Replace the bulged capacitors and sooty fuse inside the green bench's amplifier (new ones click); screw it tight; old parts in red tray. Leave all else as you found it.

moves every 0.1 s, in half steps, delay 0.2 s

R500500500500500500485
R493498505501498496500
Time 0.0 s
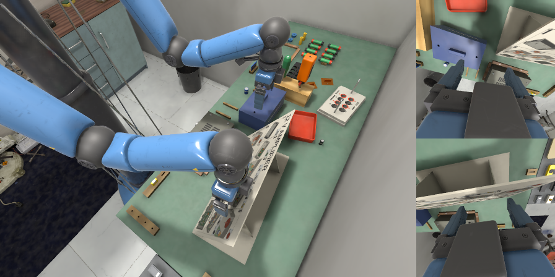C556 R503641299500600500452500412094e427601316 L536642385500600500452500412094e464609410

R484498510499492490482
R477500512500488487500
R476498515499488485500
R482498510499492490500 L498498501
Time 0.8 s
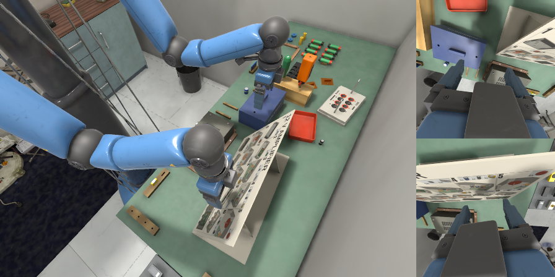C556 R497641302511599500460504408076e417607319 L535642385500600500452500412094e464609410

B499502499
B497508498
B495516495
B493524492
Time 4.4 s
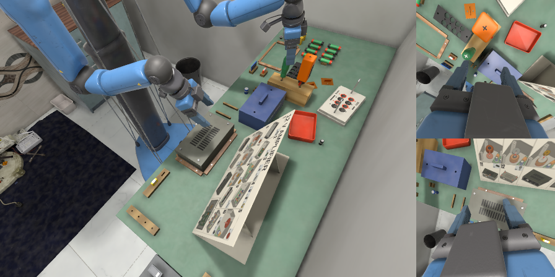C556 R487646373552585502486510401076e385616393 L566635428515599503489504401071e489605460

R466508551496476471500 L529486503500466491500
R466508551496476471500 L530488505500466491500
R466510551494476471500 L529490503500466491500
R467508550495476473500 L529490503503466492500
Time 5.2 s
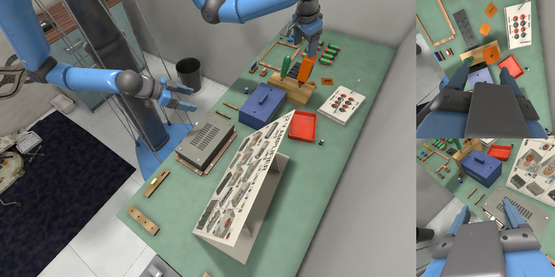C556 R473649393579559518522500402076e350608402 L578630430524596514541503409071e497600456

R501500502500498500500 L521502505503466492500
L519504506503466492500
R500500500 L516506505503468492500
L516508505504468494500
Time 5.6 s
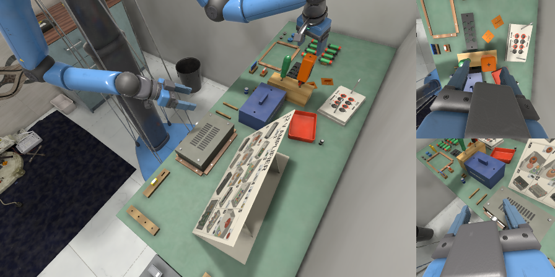C556 R472649395580557519524500403076e348607403 L583631431524595522564502423071e500597454

L512508505502474495500
L506506504503482496500
L503502501
L502500499500498500500
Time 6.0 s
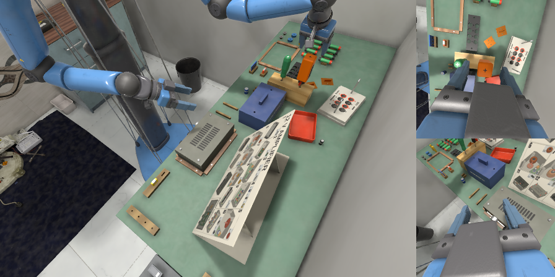C556 R472649395580557520524500403076e348607403 L586633432523593529579500439071e503594452

hold
hold
hold
hold
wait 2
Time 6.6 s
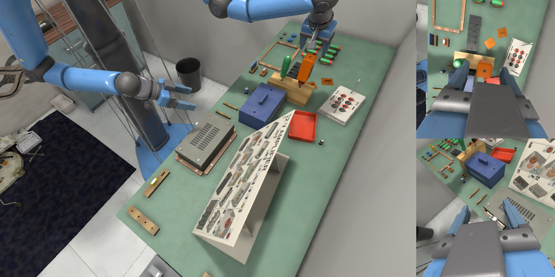C556 R472649395580557520524500403076e348607403 L586633432522593530580500440071e504593451

hold
hold
R499498498
L499498498
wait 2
L500514500500500500496
L500532500500502500495
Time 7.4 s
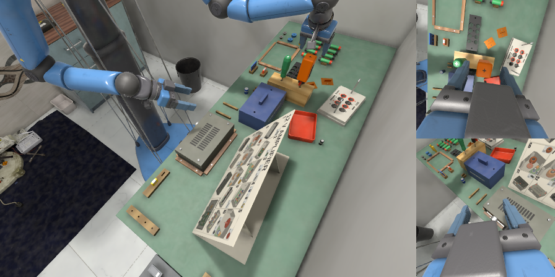C556 R472649394580557520524500403076e348607403 L586633432522593530580500440071e504593451

L500546500
L500556500
L500558500
L500556500
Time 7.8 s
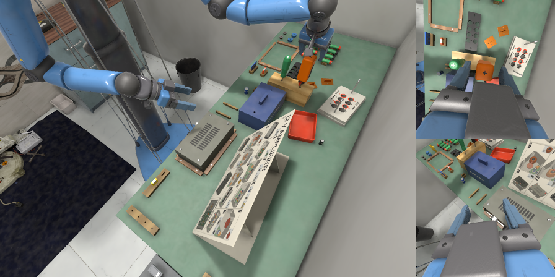C556 R472649394580557520524500403076e348607403 L587640432522593530580500440066e503594451

L500546500
L500536500499500498500
L500518500
hold
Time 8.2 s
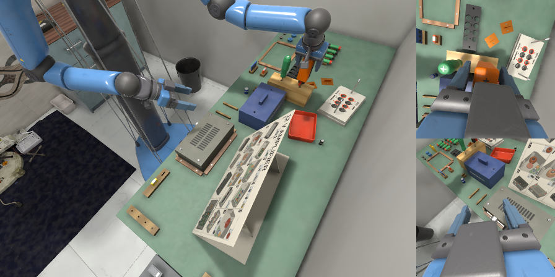C556 R472649394580557520524500403076e348607403 L587652432522593530580500440066e503594452

hold
L500500500500500500460
L500500500500500500460
L500500500500500500460
hold
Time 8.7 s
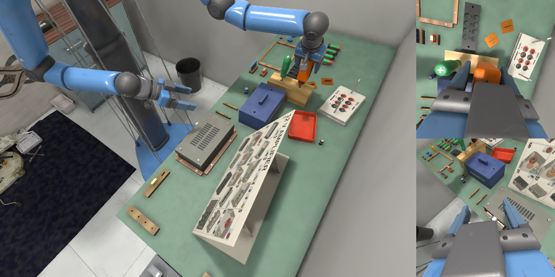C556 R472649394580557520524500403076e348607403 L587653432523593530580500440066e503594452

L500500500500500500460
L500498500500500500460
L500498500500500500490
L500498500500500500490
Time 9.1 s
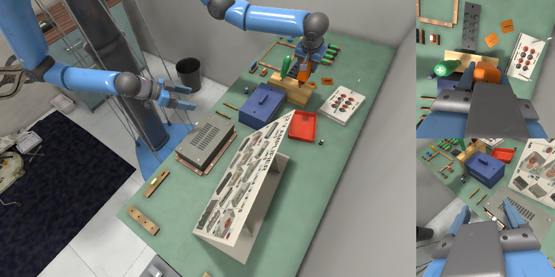C556 R472649394580557520524500403076e348607403 L587653432523593530580500440046e503594452

L500498500500500500490
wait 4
L500484500
L500470500
L500454500
L497444499
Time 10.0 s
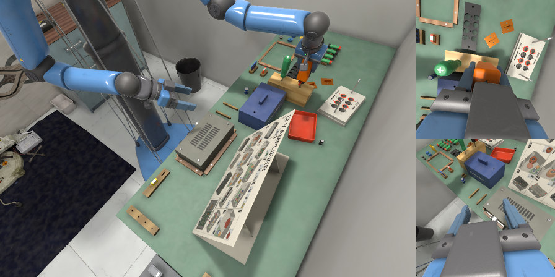C556 R472649394580557520524500403076e348607403 L587652432523593530580500440046e503594452

L497438499
L497438499
L499440498500502500500
L495442496500506500500
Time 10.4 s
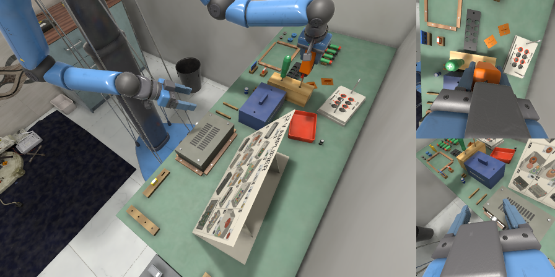C556 R472649394580557520524500403076e348607403 L587642431523593530580500440046e503594452

L485454488499516498500
L474468480496526497500
L466476477495532498500
L462478474495534498500
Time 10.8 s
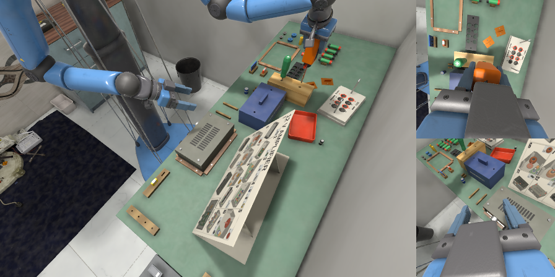C556 R472649394580557520524500403076e348607403 L585630430525593528576499435046e502594451

L460480475496534497500
L459482474496536497500
L458484475496536497500
L457486477495534496500
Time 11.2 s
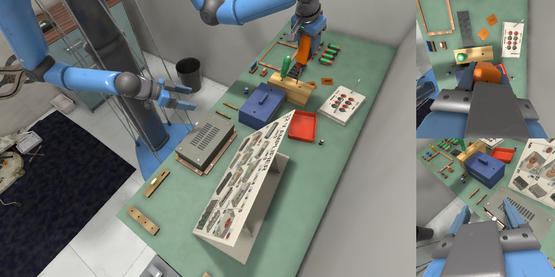C556 R472649394580557520524500403076e348607403 L577625425532593517557495418046e495600453

L452486477497534495500
L451488478498536496500
L449488479498536496500
L448490477498534496500
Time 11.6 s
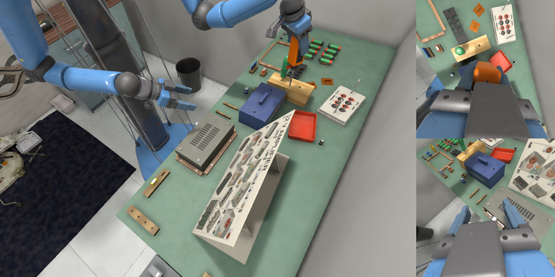C556 R472649394580557520524500403076e348607403 L568622419538592505533491406046e486605456

L447492480498534496500
L444494479499536498500
L443496480501536497500
L443496480500534496500
